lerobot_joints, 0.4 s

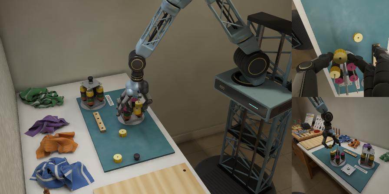R joints 23 31 -4 119 5 29 -4, 563 -256 146, 2 -1 -100, 89 -46 2, 36, tips 0 -31 176, 30 98 175, 0 29 178, -30 97 175. Torso joints 571. Camera 1274 897 1104, -46 -70 -55, -83 55 0
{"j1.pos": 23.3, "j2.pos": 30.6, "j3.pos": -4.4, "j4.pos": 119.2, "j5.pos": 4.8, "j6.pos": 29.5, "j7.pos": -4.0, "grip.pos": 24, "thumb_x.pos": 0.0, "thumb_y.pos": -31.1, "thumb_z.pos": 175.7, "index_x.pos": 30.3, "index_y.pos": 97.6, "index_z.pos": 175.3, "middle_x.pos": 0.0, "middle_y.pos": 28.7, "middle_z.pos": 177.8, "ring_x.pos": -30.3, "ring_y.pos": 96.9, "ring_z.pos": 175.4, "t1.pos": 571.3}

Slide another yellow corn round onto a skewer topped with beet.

{"j1.pos": 23.8, "j2.pos": 28.9, "j3.pos": -9.7, "j4.pos": 112.3, "j5.pos": 7.2, "j6.pos": 38.5, "j7.pos": 4.8, "grip.pos": 14, "thumb_x.pos": 0.0, "thumb_y.pos": -24.9, "thumb_z.pos": 174.8, "index_x.pos": 30.3, "index_y.pos": 95.6, "index_z.pos": 176.3, "middle_x.pos": 0.0, "middle_y.pos": 20.4, "middle_z.pos": 175.7, "ring_x.pos": -30.3, "ring_y.pos": 95.8, "ring_z.pos": 175.8, "t1.pos": 571.3}
